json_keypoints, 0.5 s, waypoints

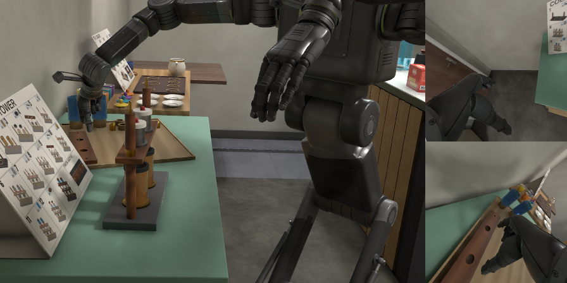R 369 -638 94, 0 1 -100, -36 -93 -1, 68, tips 15 -9 124, 15 103 125, 6 44 75, -10 41 66, -21 39 60. L 512 199 344, 0 0 -100, -100 0 0, 96, tips 15 12 123, 21 -106 124, 4 -106 125, -13 -107 122, -28 -104 102. Base. Camera 1139 633 528, -70 -65 -31, -69 72 4
{"right": {"points": [369.1, -638.7, 214.4, 384.6, -596.8, 94.7, 352.9, -678.6, 94.1], "thumb": [14.8, -9.4, 123.8], "index": [15.5, 103.0, 124.6], "middle": [5.9, 43.7, 74.6], "ring": [-9.7, 40.7, 66.2], "little": [-21.5, 38.7, 59.5]}, "left": {"points": [511.6, 198.6, 464.2, 453.7, 198.6, 344.1, 569.7, 198.7, 344.2], "thumb": [15.1, 12.0, 123.1], "index": [21.1, -105.7, 124.2], "middle": [4.0, -106.2, 125.3], "ring": [-12.5, -106.9, 121.5], "little": [-28.1, -104.4, 102.2]}, "base": [0.0, 0.0, 0.000]}

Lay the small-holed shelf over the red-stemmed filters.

{"right": {"points": [376.8, -653.8, 176.7, 395.9, -614.1, 56.8, 358.3, -692.9, 56.5], "thumb": [14.7, -9.4, 123.8], "index": [15.4, 102.9, 124.6], "middle": [5.7, 43.1, 74.8], "ring": [-9.7, 40.7, 66.3], "little": [-21.3, 38.7, 59.6]}, "base": [-0.1, 0.0, 0.000]}
